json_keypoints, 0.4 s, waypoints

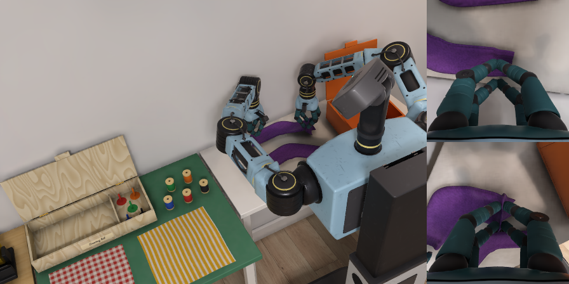R 530 -124 853, -1 0 -100, -71 -70 0, 0, tips 19 -2 131, 19 14 132, -19 12 132, -19 -5 131. L 589 77 856, 0 -1 -100, -18 98 -1, 0, tips 19 3 131, 19 -6 133, -19 -5 132, -19 4 132. Base. Camera -580 602 2042, 69 -21 -69, -40 -91 -12
{"right": {"points": [531.3, -124.0, 973.3, 537.5, -116.6, 853.3, 523.3, -130.7, 853.4], "thumb": [18.7, -2.0, 131.2], "index": [18.6, 14.2, 131.6], "middle": [-18.6, 11.9, 131.7], "ring": [-18.6, -5.0, 131.4]}, "left": {"points": [588.6, 78.0, 976.0, 586.9, 87.3, 856.0, 590.4, 67.6, 856.1], "thumb": [18.5, 2.6, 131.5], "index": [18.6, -6.2, 133.1], "middle": [-18.6, -5.5, 131.9], "ring": [-18.6, 3.7, 132.4]}, "base": [0.0, 0.0, 0.000]}

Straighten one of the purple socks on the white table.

{"right": {"points": [531.7, -124.4, 980.3, 537.8, -117.0, 860.3, 523.4, -131.4, 860.4], "thumb": [18.7, 28.9, 107.3], "index": [18.6, -31.3, 95.6], "middle": [-18.6, -33.1, 94.7], "ring": [-18.6, 37.0, 92.5]}, "left": {"points": [588.3, 77.6, 982.7, 586.4, 86.9, 862.6, 589.9, 67.2, 862.7], "thumb": [18.5, 4.4, 131.4], "index": [18.6, -4.2, 131.2], "middle": [-18.6, -4.4, 130.8], "ring": [-18.6, 4.1, 131.3]}, "base": [-0.2, 0.0, 0.000]}
